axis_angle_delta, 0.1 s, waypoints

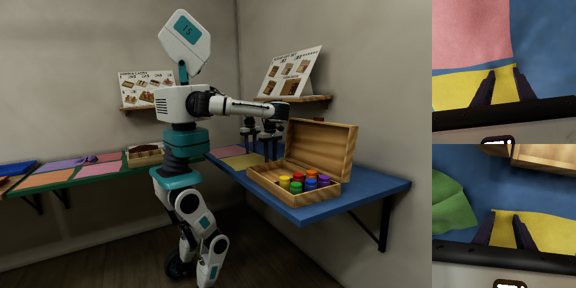R 481 -177 819, 0 0 -100, -98 19 0, 42. L 520 45 819, 0 0 -100, 98 -19 0, 43. Base. Camera -401 -1083 1234, 49 84 -23, 85 -51 -8

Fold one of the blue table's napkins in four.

right position: 0.0 0.0 -0.3; rotation: -0.69 -0.19 0.69 0.2
left position: 0.0 0.0 -0.3
